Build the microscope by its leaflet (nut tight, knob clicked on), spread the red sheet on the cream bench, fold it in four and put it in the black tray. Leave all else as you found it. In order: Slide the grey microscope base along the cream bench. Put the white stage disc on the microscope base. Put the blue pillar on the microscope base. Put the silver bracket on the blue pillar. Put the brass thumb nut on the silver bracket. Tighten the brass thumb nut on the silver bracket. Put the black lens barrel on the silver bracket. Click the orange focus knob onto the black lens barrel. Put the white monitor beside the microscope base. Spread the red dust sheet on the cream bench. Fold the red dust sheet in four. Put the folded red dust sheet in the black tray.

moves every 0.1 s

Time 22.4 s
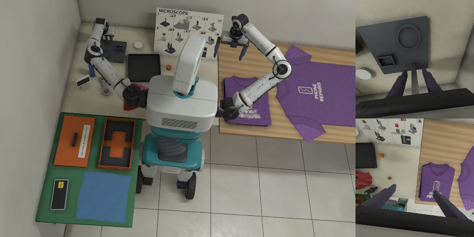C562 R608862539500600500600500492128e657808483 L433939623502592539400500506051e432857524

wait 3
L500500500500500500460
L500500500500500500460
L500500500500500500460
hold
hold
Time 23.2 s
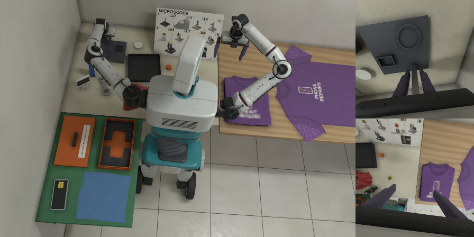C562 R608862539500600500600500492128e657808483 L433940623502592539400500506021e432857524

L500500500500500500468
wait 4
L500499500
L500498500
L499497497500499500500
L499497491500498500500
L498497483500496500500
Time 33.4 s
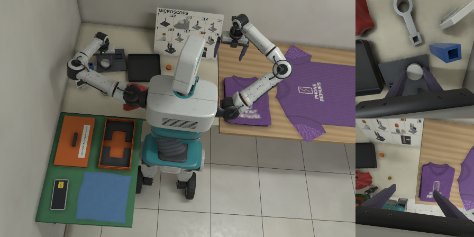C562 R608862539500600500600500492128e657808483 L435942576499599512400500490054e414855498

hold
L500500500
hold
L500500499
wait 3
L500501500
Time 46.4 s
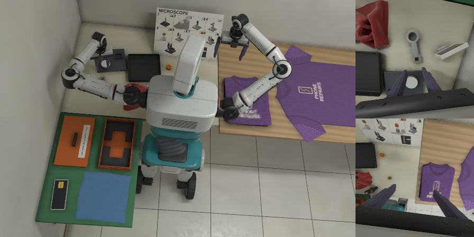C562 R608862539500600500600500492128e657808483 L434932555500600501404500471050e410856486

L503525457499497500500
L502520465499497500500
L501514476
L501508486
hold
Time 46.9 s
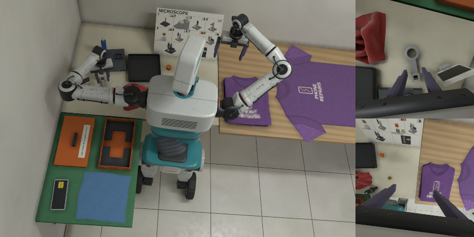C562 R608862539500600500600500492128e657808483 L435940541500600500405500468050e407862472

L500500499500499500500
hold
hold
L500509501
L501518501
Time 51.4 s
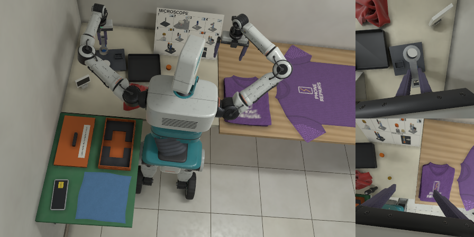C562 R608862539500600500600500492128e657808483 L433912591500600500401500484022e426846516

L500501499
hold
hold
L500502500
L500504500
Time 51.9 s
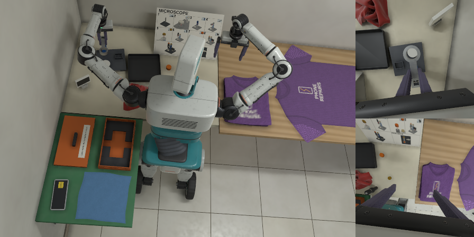C562 R608862539500600500600500492128e657808483 L433913591500600500401500484022e426847516

L500505500
L500504500
L500503500
hold
hold
hold
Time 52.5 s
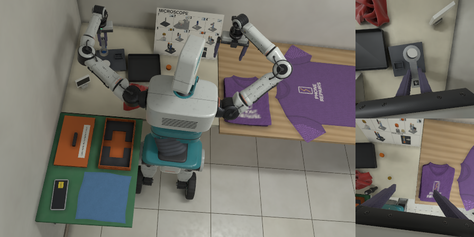C562 R608862539500600500600500492128e657808483 L433915591500600500401500484022e426847516

L500502500
L500504500
L500506500
L500505500
L500503500
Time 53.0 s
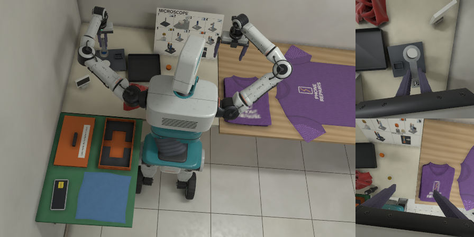C562 R608862539500600500600500492128e657808483 L433918591500600500401500484022e425848516

hold
hold
L500500500500500500533
hold
hold
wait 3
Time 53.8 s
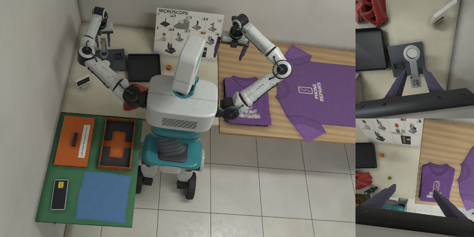C562 R608862539500600500600500492128e657808483 L433918591500600500401500484055e425848516

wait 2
L500499500
L500492500
L501482499
L503468498e502486499
L508460496e503482499
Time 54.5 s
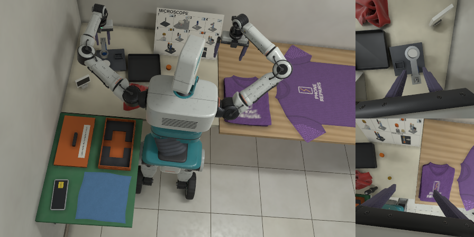C562 R608862539500600500600500492128e657808483 L433910590500600500401500484055e426845515

L524473488500499500500
L540495480500498500500
L546509476499498500500
L548515476499497500500
L549518475
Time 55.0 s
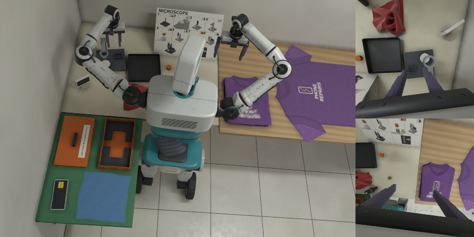C562 R608862539500600500600500492128e657808483 L453906580499600500402499481055e423843512

L548518475500498499500
L548518475500497499500e503499504
L548518475499497499500e507497508
L548517476499498499500
L548518476499498499500
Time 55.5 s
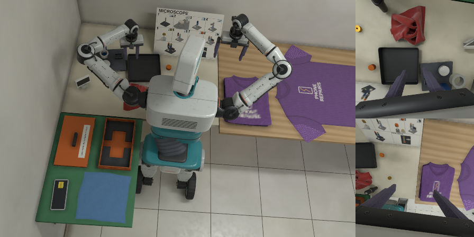C562 R608862539500600500600500492128e657808483 L479916567499600500403499477055e426843515

L548517475500498499500
L548517475500498499500
L548517476500497499500e522497521
L548517476e527497523
L547517476500498499500e531500524
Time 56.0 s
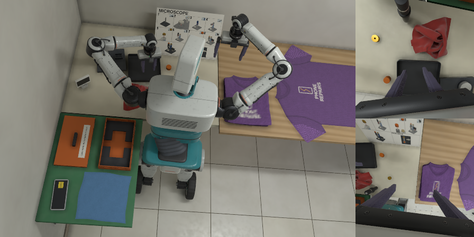C562 R608862539500600500600500492128e657808483 L505925554499600500404499473055e438842526

L547517476500497499500e534502524
L548517476499497499500e538504524
L548516476499498499500e541503522
L548516476500498499500
L547517476500498499500
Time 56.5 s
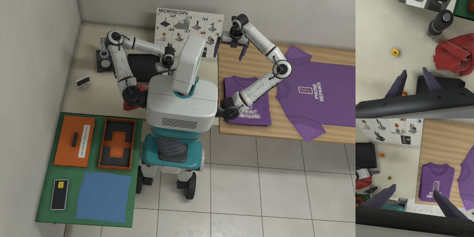C562 R608862539500600500600500492128e657808483 L531934541499600500405499468055e460844539

L545516477500498499500
L542515479500498499500
L532511484500498499500
L520507490
L509503495
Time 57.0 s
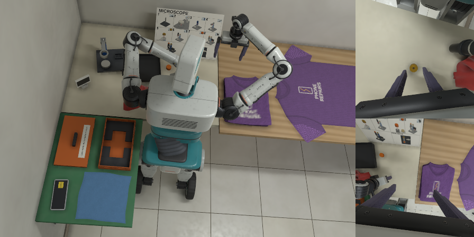C562 R608862539500600500600500492128e657808483 L550941531500600500406499465055e481849544

hold
hold
hold
L500507500
L500515500
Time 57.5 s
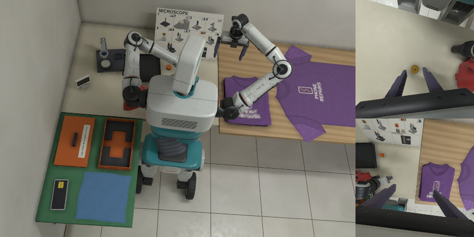C562 R608862539500600500600500492128e657808483 L551943531500600500406500465055e482850544

L499518500
L499516500
L500510501
hold
L500500500
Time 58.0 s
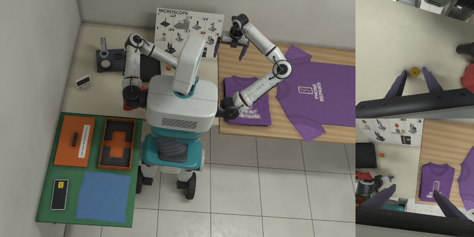C562 R608862539500600500600500492128e657808483 L551949531500600500406500465055e483853544

hold
L500500500500500500460
L500500500500500500460
L500500500500500500460
hold
L500500500500500500462
hold
L500499500
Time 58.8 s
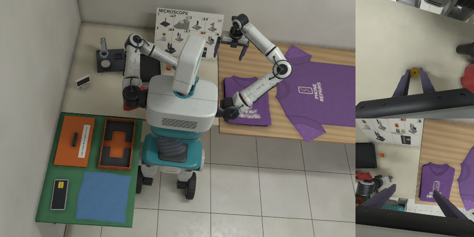C562 R608862539500600500600500492128e657808483 L551949531500600500406500465031e482853544

L500495500
L500490501
L498481501
L494474503500499500500
L482475511500495500500e476482496
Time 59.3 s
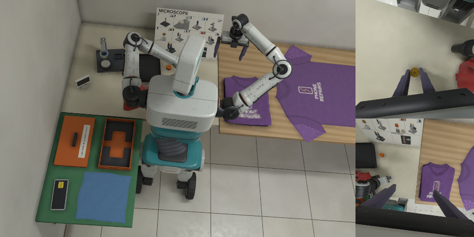C562 R608862539500600500600500492128e657808483 L550941531500600500407500464031e480849544

L468480518500491500500e464484493
L459484522500490500500e455489490
L455486525500489501500e454493487
L455486526499488501500e456494484
L455486526499489501500e457493481
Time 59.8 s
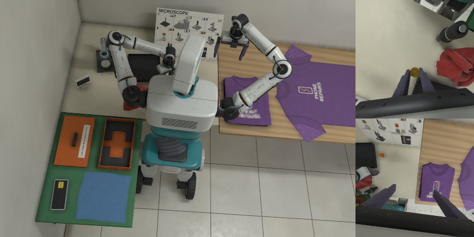C562 R608862539500600500600500492128e657808483 L528932543501600500415500447031e456843538

L455486526500489501500
L455486526501489501500
L454486526500489501500
L454486526500488501500
L455486526500488500500
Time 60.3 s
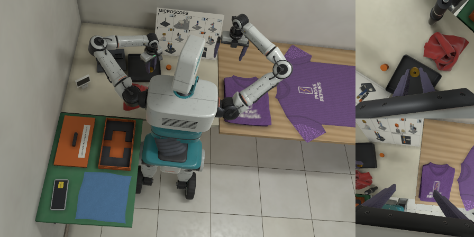C562 R608862539500600500600500492128e657808483 L503925558500600500429500430031e437842526

L455486526500489500500
L455486526500489501500
L455486526501489501500e487496485
L455486526501489501500e490497488
L455485526500488501500e492500491
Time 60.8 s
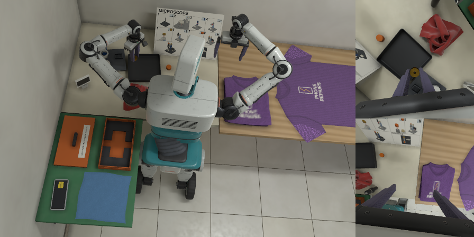C562 R608862539500600500600500492128e657808483 L479917572501600500445500417031e428842517

L455486526500488501500e495500494
L455486526501489501500e498498497
L455486526501489501500
L455486526500489500500
L455486526500489501500
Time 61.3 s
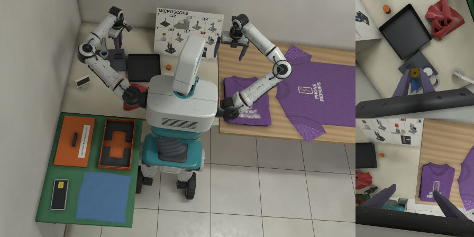C562 R608862539500600500600500492128e657808483 L454909586501600499464500407031e427842516

L455486526501489501500
L457486526501488501500
L460489524500488501500
L472501517500492501500
L486513510
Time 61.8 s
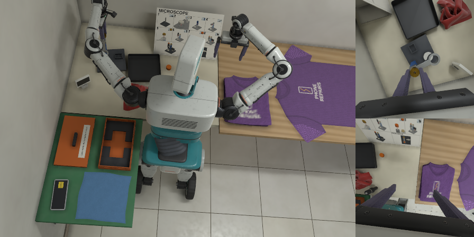C562 R608862539500600500600500492128e657808483 L432904598502600499484499401031e434843523

L495514504
L499509501
L500504500
hold
L500500500
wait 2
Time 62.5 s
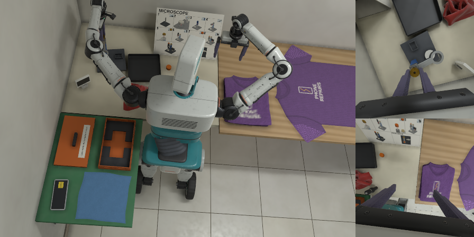C562 R608862539500600500600500492128e657808483 L431909599500600500484500401031e434844524

L501501500
L502501500
hold
L500500500
L500502500
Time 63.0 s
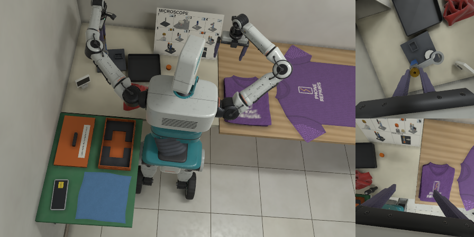C562 R608862539500600500600500492128e657808483 L431909599500600500484500401031e434845524

L500505500
L500506500
L500505500
hold
hold
L500500500
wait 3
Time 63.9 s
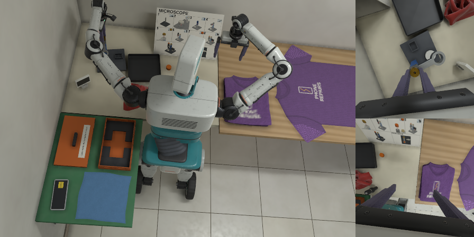C562 R608862539500600500600500492128e657808483 L431911599500600500484500401031e434846524

hold
L500500499
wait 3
L501501500
L501502500
L500502500
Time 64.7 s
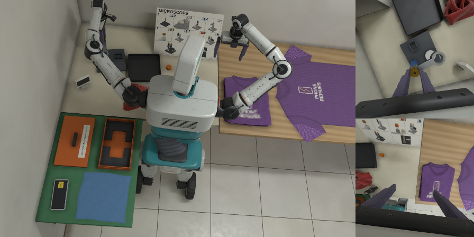C562 R608862539500600500600500492128e657808483 L431912599500600500484500401031e433846524

hold
hold
L500501500500502500500
L500501500500506500500
L500501500500516500500
L501501500500528500500
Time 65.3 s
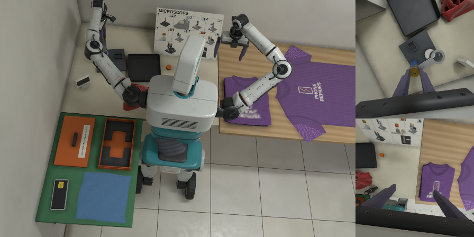C562 R608862539500600500600500492128e657808483 L431912599500600500472500404031e433846524

L501501500500541500500
L500501500500549500500
L500501500500553500500e500497499
L500501499500553500500
L500501499500553500500
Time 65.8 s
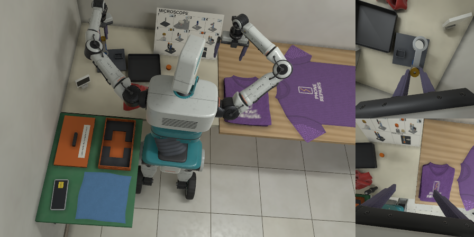C562 R608862539500600500600500492128e657808483 L431912599500600500408500461031e433846524

L500501499500553500500
L500501499500553500500
L500501499499553500500
L500501499499554500500
L500501499500554500500
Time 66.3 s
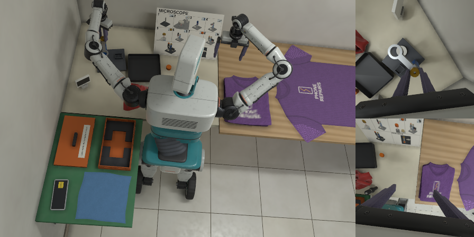C562 R608862539500600500600500492128e657808483 L432912599500600500418500557031e433847523

L500501499500553500500
L499501499499553500500
L499501500499553500500
L499501500500553500500
L499501500500553500500
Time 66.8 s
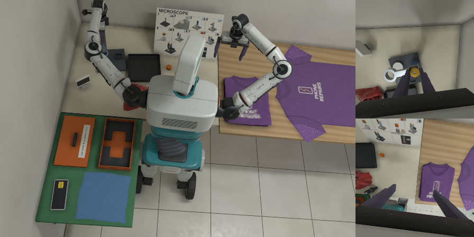C562 R608862539500600500600500492128e657808483 L432912599500600500504500600031e432848523

L499501500500553500500e501498501
L499501500500553501500
L499501500500553501500
L499501500500553500500
L499501500500550500500
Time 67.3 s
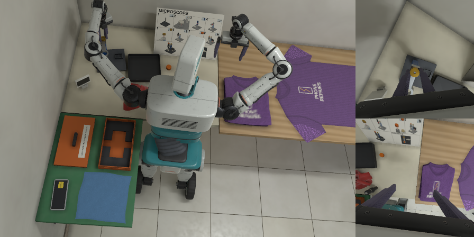C562 R608862539500600500600500492128e657808483 L432912598500600500586500551031e432848523

L500501500500531500500
L500501501500511500500
hold
hold
L500501500500500500511
hold
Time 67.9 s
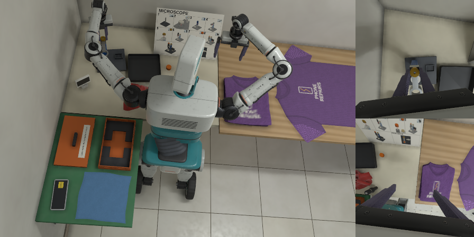C562 R608862539500600500600500492128e657808483 L432912598500600500597500525031e432849523

hold
hold
hold
hold
L500499501500496500500
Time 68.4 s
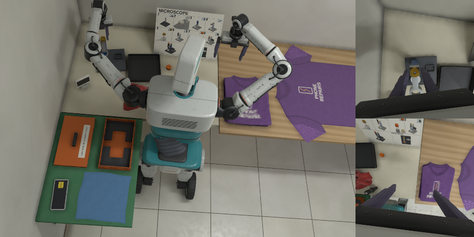C562 R608862539500600500600500492128e657808483 L432912598500600500597500525042e432849523

L500499501500479500500
L500500500500460500500
L500500500500451500500
L500499500500450500500
L500499500500450500500e500495498
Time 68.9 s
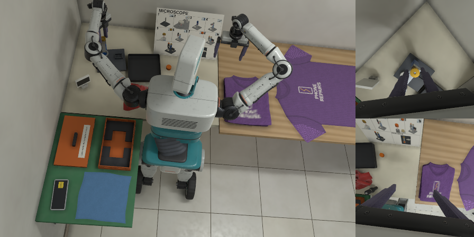C562 R608862539500600500600500492128e657808483 L431912598500600500551500586042e433849524

L500499500500450500500
L501500500500450500500
L500500500500450500500
L500500500500450500500
L500500500500450500500
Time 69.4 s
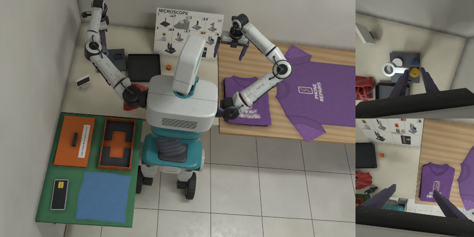C562 R608862539500600500600500492128e657808483 L432912599500600500460500592042e433847523

L500500500500450500500
L500500500500450500500
L500500500500450500500
L500500500500450500500
L500500500500449500500e501495500
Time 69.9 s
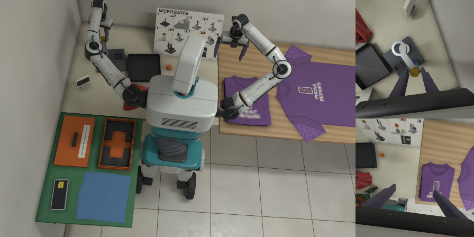C562 R608862539500600500600500492128e657808483 L431912599500600500402500521042e433847524

L500500500500449500500
L500500500500450500500
L500500500500450500500
L500500500500450500500
L500500500500450500500
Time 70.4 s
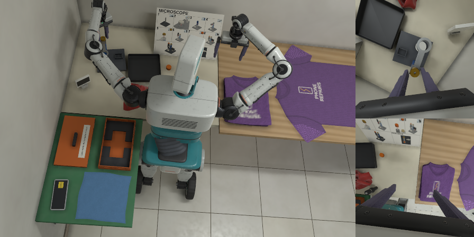C562 R608862539500600500600500492128e657808483 L432912599500600500426500433042e433846524

L500500500500450501500
L500500500500450501500
L500500500500450500500
L499500500500450500500
L499500500500450500500e501495499
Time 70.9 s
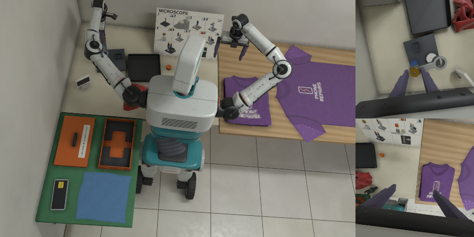C562 R608862539500600500600500492128e657808483 L431912599500600500511500401042e433846523

L500500500500450500500
L501500500500450500500
L500500500500449500500
L500500500500449500500
L500500500500453500500
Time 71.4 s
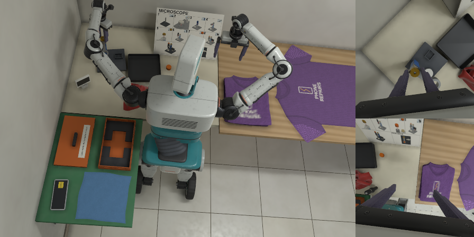C562 R608862539500600500600500492128e657808483 L431912599500600500587500451042e433844523

L501500500500471500500
hold
hold
hold
L500500500500502500460
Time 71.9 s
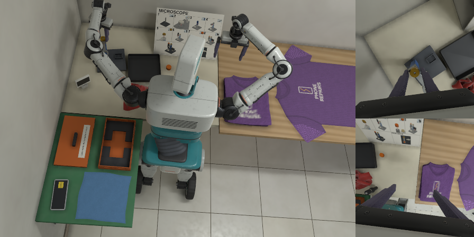C562 R608862539500600500600500492128e657808483 L432912599500600500594500466042e434844523

L500500500500505500460
L500500500500516500460
L499500500500528500500
L499500500500540500468
L500500500500548500500
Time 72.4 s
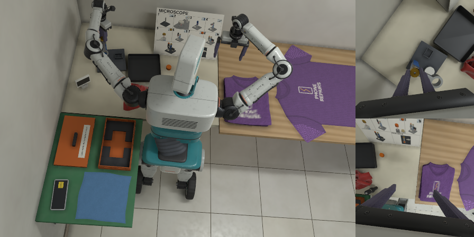C562 R608862539500600500600500492128e657808483 L432912599500600500567500425031e433845523

L500500500500550500500
L500500500500551500500
L500500500500551500500e500499499
L500500500500551500500
L500500500500552500500
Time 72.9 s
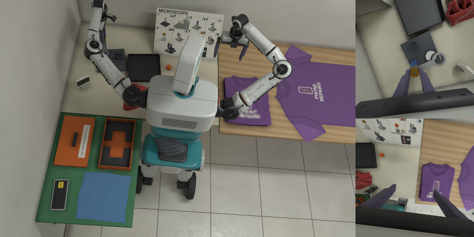C562 R608862539500600500600500492128e657808483 L432912599500600500477500403031e433845523

L500500500500552500500
L500500500500551500500
L499500500500551500500
L500500500500551500500
L500500500500551500500
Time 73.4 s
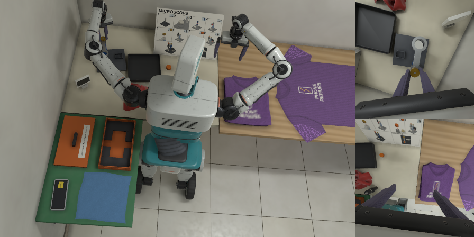C562 R608862539500600500600500492128e657808483 L432912598500600500407500464031e433847523

L500500500500551500500
L500500500500551500500e501498501
L500500500500552500500
L500500500500552500500
L500500500500551500500
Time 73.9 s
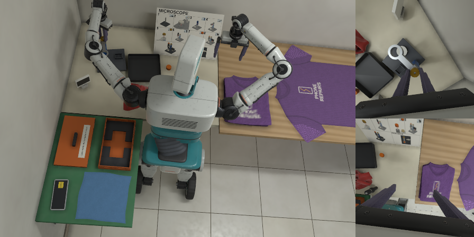C562 R608862539500600500600500492128e657808483 L431912598500600500417500556031e433847523

L500500500500551500500
L500500500500551500500
L500500500500551500500
L500500500500552500500
L500500500500552500500
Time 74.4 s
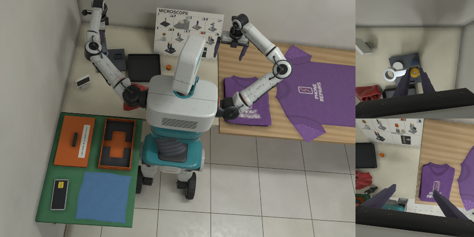C562 R608862539500600500600500492128e657808483 L431912599500600500500500600031e433848524

L500500500500551500500
L500500500500551500500e500498499
L500500500500551500500
L500500500500551500500
L500500500500551500500
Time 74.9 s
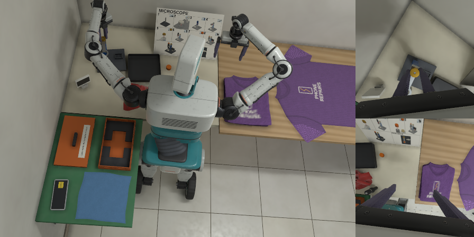C562 R608862539500600500600500492128e657808483 L431912599500600500582500558031e433848524

L500500500500548500500
L500500500500530500500
L500500500500511500500
hold
hold
